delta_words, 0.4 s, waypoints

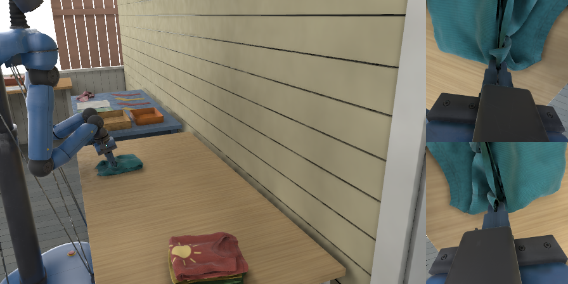R -511 692 1726, 21 97 15, 88 -25 41, 4. L -572 691 1851, 25 97 6, -87 26 -42, 6. Base. Camera 753, -1 33 95, 100 3 0

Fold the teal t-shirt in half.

R left 8 down 7 near 4 tipaway 0 close 2 L left 8 down 6 near 4 tipaway 0 close 2 B500500500
